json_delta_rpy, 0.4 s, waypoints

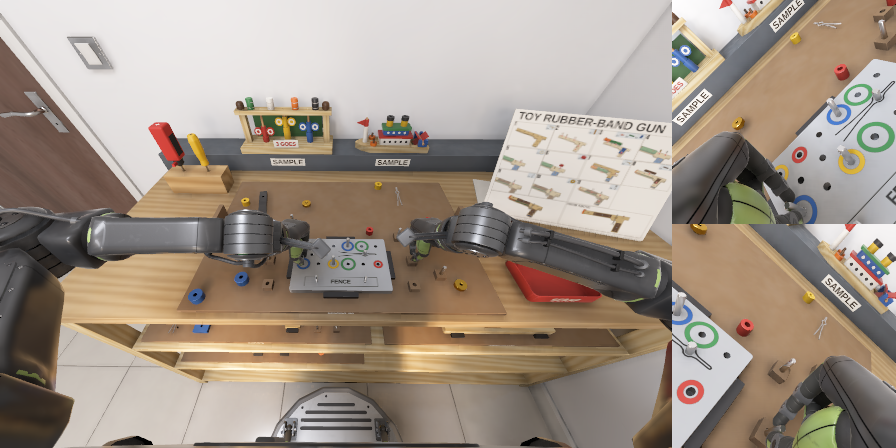R 430 -191 50, 0 0 -100, 100 8 0, 0, tips 15 37 124, 16 56 125, 6 45 66, -10 42 58, -22 41 53. L 419 82 54, 2 -3 -100, -97 24 -2, 2, tips 15 -34 125, 16 -57 126, 7 -45 65, -10 -41 59, -22 -41 53. Base. Head 0 46. Camera 103 0 493, 69 0 -72, 0 -100 0

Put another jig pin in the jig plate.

{"right": {"position": {"x": 0.0, "y": 0.0, "z": 0.1}, "thumb": {"thumb_x": 0.5, "thumb_y": 5.7, "thumb_z": -1.9}, "index": {"index_x": 1.0, "index_y": -6.3, "index_z": -2.2}, "middle": {"middle_x": 0.0, "middle_y": 0.0, "middle_z": -0.2}, "ring": {"ring_x": -0.2, "ring_y": -0.6, "ring_z": 0.5}, "little": {"little_x": 0.3, "little_y": 0.0, "little_z": -0.1}}, "left": {"position": {"x": 0.1, "y": -0.1, "z": 0.3}, "grip": 0.07, "thumb": {"thumb_x": -0.1, "thumb_y": 2.7, "thumb_z": 0.0}, "index": {"index_x": -0.3, "index_y": -6.0, "index_z": -0.2}, "middle": {"middle_x": 0.0, "middle_y": 1.0, "middle_z": 6.4}, "ring": {"ring_x": 0.1, "ring_y": 1.4, "ring_z": 6.8}, "little": {"little_x": -0.2, "little_y": 1.3, "little_z": 5.3}}, "base": {"forward": 0.0, "left": 0.1, "turn_left": 0.0}}
